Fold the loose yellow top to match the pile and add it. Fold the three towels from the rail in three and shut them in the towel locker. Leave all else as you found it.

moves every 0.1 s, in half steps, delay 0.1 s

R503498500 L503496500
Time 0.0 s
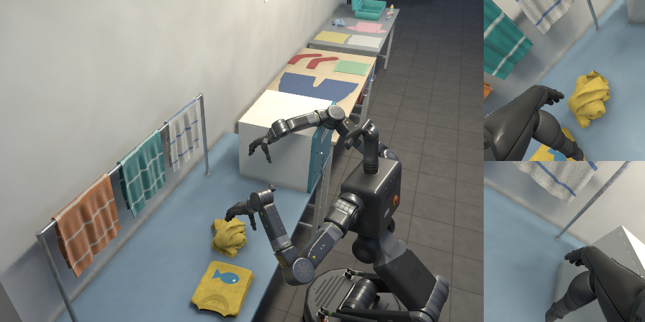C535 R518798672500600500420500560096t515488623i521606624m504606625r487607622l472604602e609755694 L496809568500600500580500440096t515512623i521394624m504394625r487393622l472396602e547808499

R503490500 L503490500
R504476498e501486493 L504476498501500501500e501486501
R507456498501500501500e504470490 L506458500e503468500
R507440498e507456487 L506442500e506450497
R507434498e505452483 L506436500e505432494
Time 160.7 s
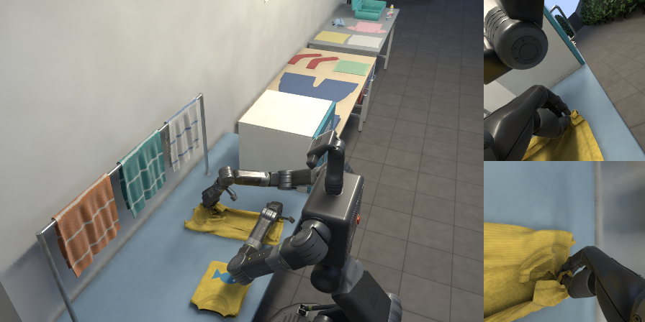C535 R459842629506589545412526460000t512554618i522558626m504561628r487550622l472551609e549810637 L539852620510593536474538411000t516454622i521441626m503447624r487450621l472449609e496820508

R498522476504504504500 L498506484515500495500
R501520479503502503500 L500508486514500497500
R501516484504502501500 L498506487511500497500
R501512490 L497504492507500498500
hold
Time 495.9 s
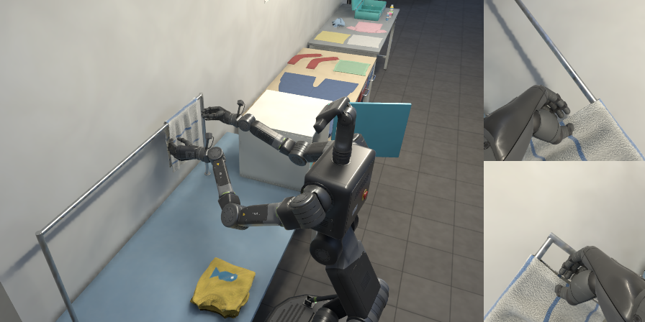C535 R449753703402500481481501598018t515530625i521564625m504563625r488564621l473566609e567780652 L421752641449500586586500551018t515470625i521437625m504437625r487436621l472434609e491778542

R478496506 L478496506
R482496505 L482496508
R484496502 L485498508
R486496498 L490498510
R487498493 L493496510
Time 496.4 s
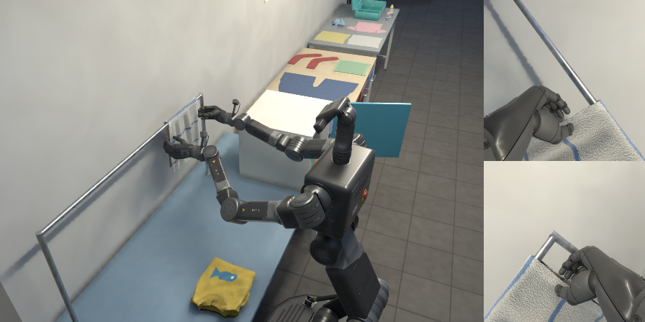C535 R443753705402500481481500598018t515530625i521564625m504563625r488564621l473566609e561773652 L416752644449500586586500551018t515470625i521437625m504437625r487436621l472434609e491773547

R490496488 L499498510
R493496488 L503498508
R494496483 L506498508
R494498483 L507496510
R497496483 L507496510
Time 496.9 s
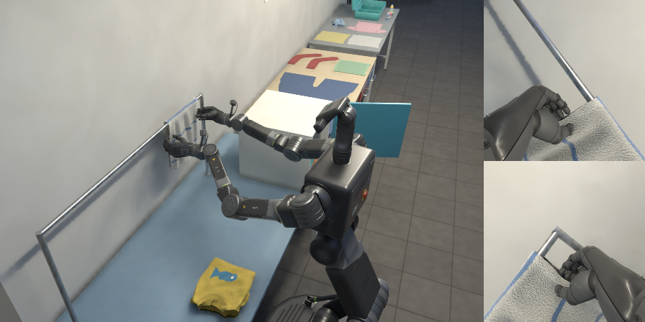C535 R441753702402500481481501598018t515530625i521564625m504563625r488564621l473566609e559773650 L416752647449500586586500551018t515470625i521437625m504437625r487436621l472434609e492772550

R498496484 L506496508e499484510
R498496487 L506496505e495484506
R497498489 L503498503e493484504
R500498492 Le497490503
hold
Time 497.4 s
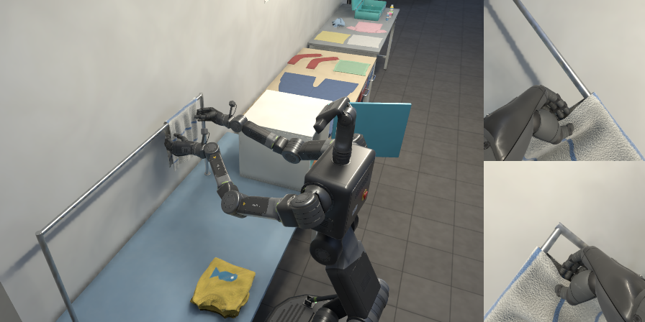C535 R440753700402500481481500598019t515530625i521564625m504563625r488564621l473566609e558774649 L417752649449500586586500551018t515470625i521437625m504437625r487436621l472434609e491770551

L503498497
hold
hold
L503496497
hold
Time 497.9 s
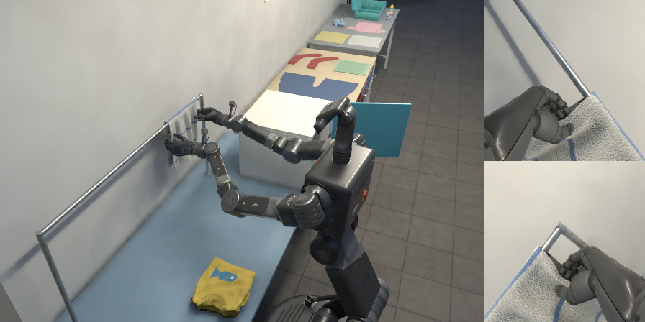C535 R440753700402500481481501598019t515530625i521564625m504563625r488564621l473566609e558774649 L417752649449500586586500551018t515470625i521437625m504437625r487436621l472434609e491769551

L504496496
hold
R503498494
L501496496
hold
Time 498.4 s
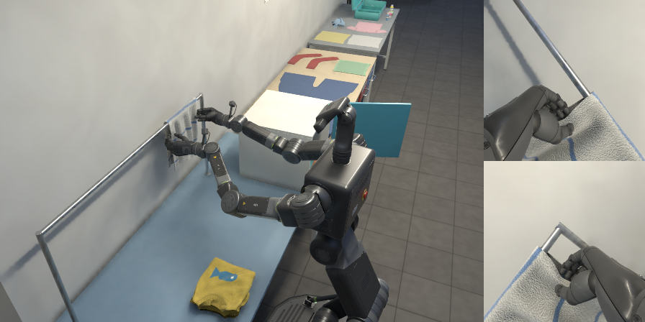C535 R440753700402500481481500598019t515530625i521564625m504563625r488564621l473566609e558774648 L417752649449500586586500551018t515470625i521437625m504437625r487436621l472434609e491769550

R501496496
hold
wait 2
Rt500499499i500501500m500502500r500502500l500501500 Lt500502500i500498500m500499500r500499500l500499500
Rt500497499i500503500m500503500r500503500l500503500 L500498497t500503500i500497500m500498500r500498500l500498500
R500496497t500497500 Lm500497500r500497500l500497500
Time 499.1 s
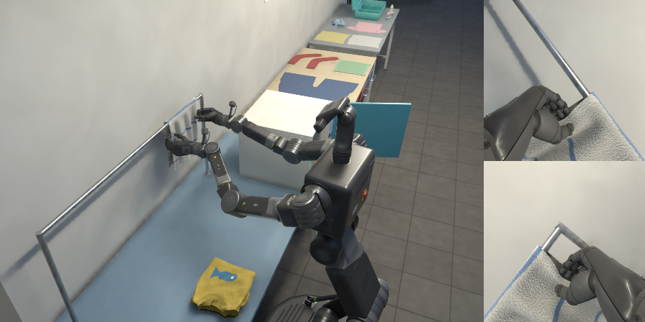C535 R440753700402500481481501598019t515530624i521564625m504564625r488564621l473566609e558774648 L417752649449500586586500551018t515470625i521437625m504436625r487436621l472434609e491769550

Rt500497500i500503500m500503500r500503500l500503500 Lt500502500i500498500
Lt500502500i500498500m500497500r500498500l500497500
R503496497t500497500i500503500m500503500r500503500l500503500 Lt500502500i500498500r500498500
R503496497501500501500 L500496497t500503500i500497500m500498500r500497500l500497500
Rt500497500i500503500m500503500r500503500l500503500
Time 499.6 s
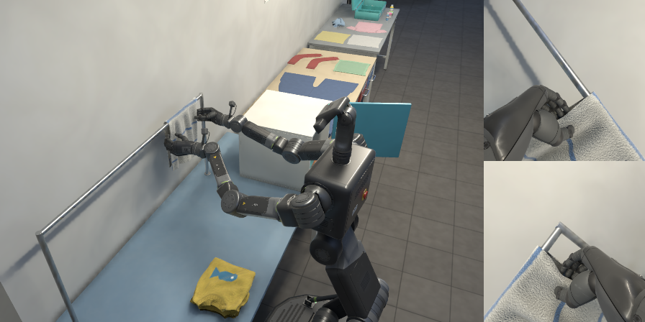C535 R440753700402500481481500598027t515526624i521568625m504568625r488569621l473570609e558774648 L417752649449500586586500551026t515473624i521433625m504432625r487432621l472430609e491769551

R500496497 Lt500503500i500497500m500497500r500498500l500497500
Rr500501500
hold
hold
hold
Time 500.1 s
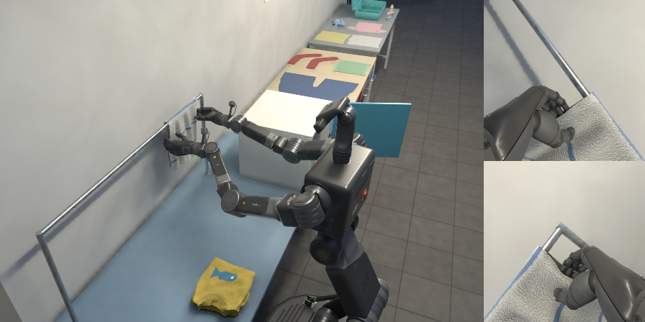C535 R439752700402500481481500598033t515523624i521571625m504571625r488571622l473573609e558773649 L417751650449500586586500551033t515477624i521429626m503429625r487429621l472426609e491769551

hold
hold
hold
hold
hold
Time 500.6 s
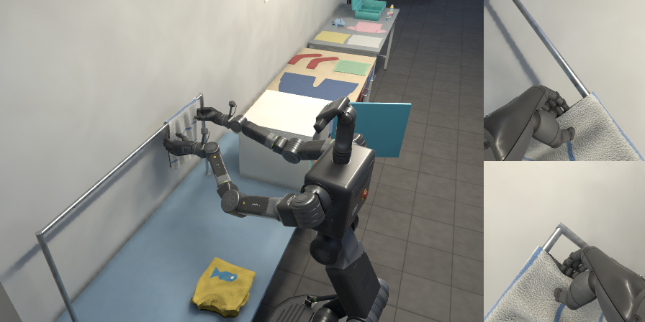C535 R439752700402500481481500598033t515523624i521571625m504571625r488571622l473573609e558773649 L417751650449500586586500551033t515477624i521429626m503429625r487429621l472426609e491769551

hold
hold
hold
R504498498i500499500m500499500r500499500 L498498493i500501500m501501500l500501500
R506498503500502500500t501504500r500495500l500495500 L498498490t500499500m501500500r500501500l500502500
R509498505t500501500r500499500l500499500 L498498487m500501500
